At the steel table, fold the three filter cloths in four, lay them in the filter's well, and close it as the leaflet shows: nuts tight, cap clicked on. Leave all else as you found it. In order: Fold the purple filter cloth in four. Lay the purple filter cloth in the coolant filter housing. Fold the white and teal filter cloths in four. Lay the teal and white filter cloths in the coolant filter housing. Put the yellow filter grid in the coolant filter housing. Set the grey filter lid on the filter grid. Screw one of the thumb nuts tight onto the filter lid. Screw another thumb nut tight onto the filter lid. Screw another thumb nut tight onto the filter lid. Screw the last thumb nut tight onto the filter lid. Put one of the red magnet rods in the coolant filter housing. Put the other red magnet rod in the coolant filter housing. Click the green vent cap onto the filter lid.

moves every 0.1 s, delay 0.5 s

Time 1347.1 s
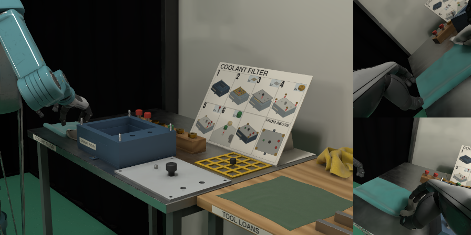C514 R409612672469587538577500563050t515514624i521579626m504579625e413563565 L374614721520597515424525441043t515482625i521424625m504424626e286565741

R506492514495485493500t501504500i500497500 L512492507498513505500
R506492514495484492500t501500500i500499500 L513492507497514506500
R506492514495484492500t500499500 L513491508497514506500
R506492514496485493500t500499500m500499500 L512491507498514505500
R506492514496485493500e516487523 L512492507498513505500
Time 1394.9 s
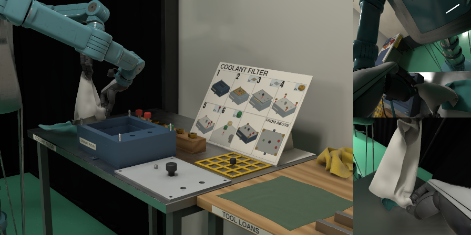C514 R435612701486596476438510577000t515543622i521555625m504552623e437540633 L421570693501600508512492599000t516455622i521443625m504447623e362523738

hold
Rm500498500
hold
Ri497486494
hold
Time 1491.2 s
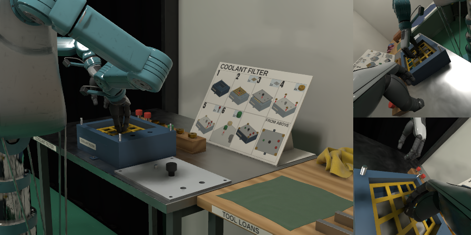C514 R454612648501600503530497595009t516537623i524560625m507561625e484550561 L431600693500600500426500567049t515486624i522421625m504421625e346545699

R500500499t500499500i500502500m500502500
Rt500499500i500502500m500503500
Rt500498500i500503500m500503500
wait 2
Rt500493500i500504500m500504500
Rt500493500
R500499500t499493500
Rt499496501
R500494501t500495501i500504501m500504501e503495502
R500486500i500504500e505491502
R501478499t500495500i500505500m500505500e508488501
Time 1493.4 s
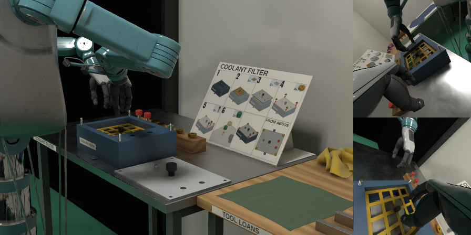C514 R455595645500600501529499596043t515518624i524576625m507576625e490541561 L431600693500600500426500567049t515486624i522421625m504421625e346545699

R522495468t500498500i500502500m500501500e514488463
R524494465
R524494465t500498500m500502500
R523495465
R524495465t500498500i500502500m500502500
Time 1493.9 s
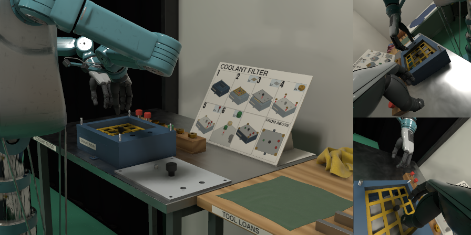C514 R455594644500600500529500596044t515518624i524576625m507577625e491540560 L431600693500600500426500567049t515486624i522421625m504421625e346545699

R524494465
R524498464e499481457
R524506464
R525512463t500499500i500501500m500501500
R525514462
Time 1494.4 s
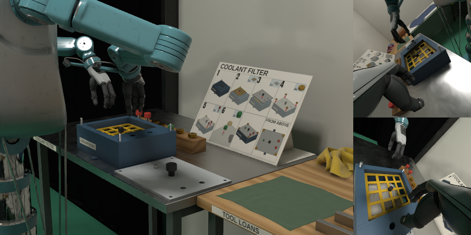C514 R468591626500600500529500596048t515515624i524578625m507578625e497534538 L431600693500600500426500567049t515486624i522421625m504421625e346545699

R525515462t500498500i500502500m500502500
R525515463
R521515469
R514518479
R508521487
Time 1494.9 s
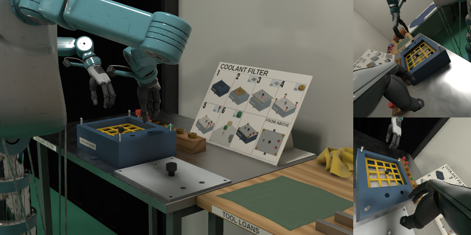C514 R480591609500600500529500596050t515514624i524580625m507579625e495526515 L431600693500600500426500567049t515486624i522421625m504421625e346545699

R507522489
R507521489
R507521489
R505517492
R502509496
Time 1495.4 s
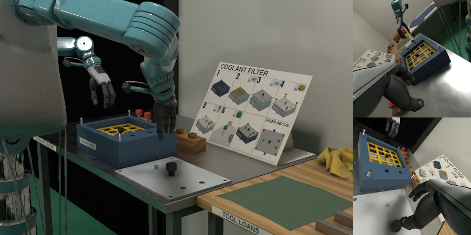C514 R493600590500600500529500596054t515512624i524581625m507581625e489522500 L431600693500600500426500567049t515486624i522421625m504421625e346545699

hold
hold
R501507500t501501500
R501515499t501506500i499497500m500498500
R500519499t500503500i500498500
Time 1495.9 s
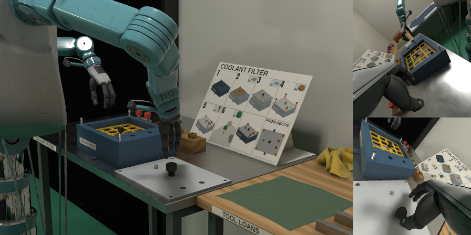C514 R496611584500600500529500596054t515512624i524581625m507581625e488524500 L431600693500600500426500567049t515486624i522421625m504421625e346545699

R501517498t500505500i500497500m500497500
R501512499t501513498i500493499m499493499
R500508500t500502500i500496500m500496500
R500506500t500504500m500497500
R500506500t499495501
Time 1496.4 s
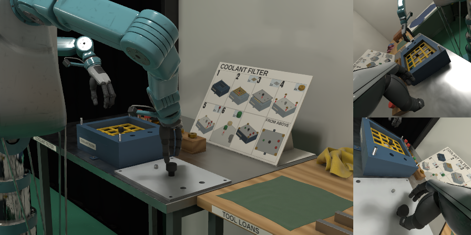C514 R497614584500600500529500596054t515513624i524581625m507581625e488526501 L431600693500600500426500567049t515486624i522421625m504421625e346545699

hold
hold
hold
Rt500502500
Rt501508499i500497500m500497500
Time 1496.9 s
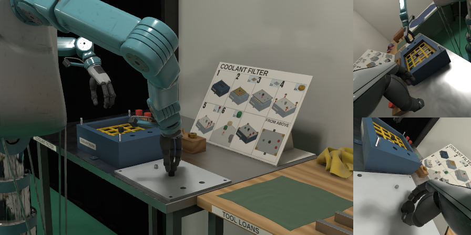C514 R497621584500600500529500596039t515521624i524575625m507575625e488530502 L431600693500600500426500567049t515486624i522421625m504421625e346545699

Rt500502500i500498500m500498500
Rt500505499i500498500m500498500
Rt500511498i499494499m500495499
Rt500501500i500496500m500496500
Rt500506499i500496499m500496499
Rt501511497i500496499m500496498
Rt502520494i499492498m499492497
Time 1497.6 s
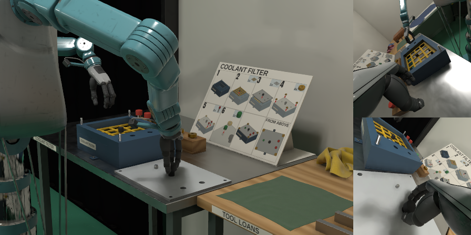C514 R497622584500600500529500596036t515523624i524574625m507574625e488530503 L431600693500600500426500567049t515486624i522421625m504421625e346545699

Rt502525491i498489497m499489496
Rt502525491
Rt502526490i498487497m500487496
Ri499487497
Rt503526490
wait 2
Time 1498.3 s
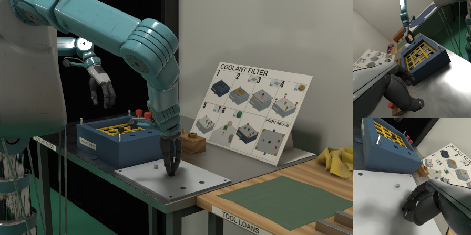C514 R497622583500600500529500596023t515529623i523568624m506568624e488530503 L431600693500600500426500567049t515486624i522421625m504421625e346545699

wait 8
R500498500
R500496500
R501495500
R501492500
R500488500
R500484500e502488497
R500480499
R501479499
R500482499
R500484500
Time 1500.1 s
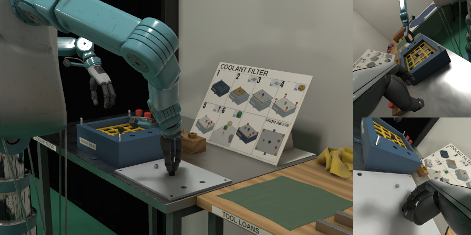C514 R497621583500600500529500596023t516530623i524567625m506568625e488529502 L431600693500600500426500567049t515486624i522421625m504421625e346545699

R500489500
R500494500
hold
hold
R499487500
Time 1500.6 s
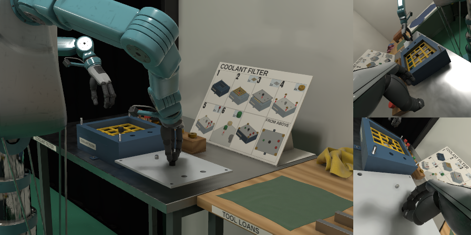C514 R498613583500600500529500596023t516530623i524567625m506568625e488524500 L431600693500600500426500567049t515486624i522421625m504421625e346545699

R499477500501500499500
R499472500502500499500
R499473500
R499473500501500500500
R499474501
